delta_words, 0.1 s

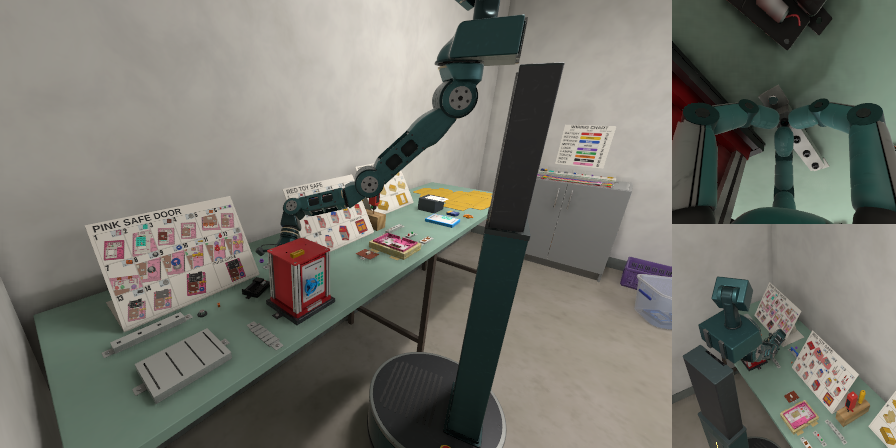R -154 547 912, -1 100 1, 22 0 98, 10, tips 0 -14 137, 12 7 136, -10 6 134. Base. Camera 559, 0 35 94, 100 -1 0

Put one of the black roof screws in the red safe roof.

R right 1 down 3 tipaway 0 open 4t500501500i499500500m497502504
